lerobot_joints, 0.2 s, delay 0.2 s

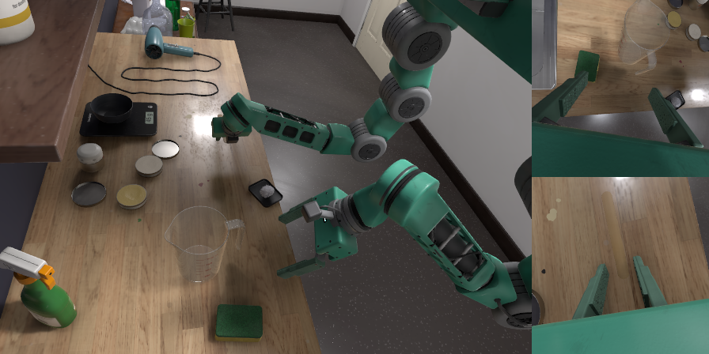R joints 6 -18 21 103 105 122 32, 374 -408 7, 3 -55 -84, -100 -5 0, 41. L joints -19 -52 48 132 142 115 -30, 335 116 198, 54 -20 -82, -23 -97 8, 104. Torso joints 544. Base. Camera 529 439 749, -25 -65 -72, -97 19 16
{"right_j1.pos": 6.2, "right_j2.pos": -17.6, "right_j3.pos": 20.8, "right_j4.pos": 102.6, "right_j5.pos": 104.9, "right_j6.pos": 121.8, "right_j7.pos": 32.0, "right_grip.pos": 39, "left_j1.pos": -19.5, "left_j2.pos": -51.7, "left_j3.pos": 47.6, "left_j4.pos": 132.4, "left_j5.pos": 142.4, "left_j6.pos": 114.5, "left_j7.pos": -30.2, "left_grip.pos": 100, "t1.pos": 544.4, "forward.pos": 0.0, "left.pos": 0.0, "turn_left.pos": 0.0}

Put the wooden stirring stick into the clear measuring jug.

{"right_j1.pos": 6.5, "right_j2.pos": -17.5, "right_j3.pos": 20.3, "right_j4.pos": 102.4, "right_j5.pos": 105.6, "right_j6.pos": 120.7, "right_j7.pos": 32.7, "right_grip.pos": 1, "left_j1.pos": -19.5, "left_j2.pos": -51.7, "left_j3.pos": 47.7, "left_j4.pos": 132.4, "left_j5.pos": 142.4, "left_j6.pos": 114.6, "left_j7.pos": -30.2, "left_grip.pos": 100, "t1.pos": 544.1, "forward.pos": 0.0, "left.pos": 0.0, "turn_left.pos": 0.0}
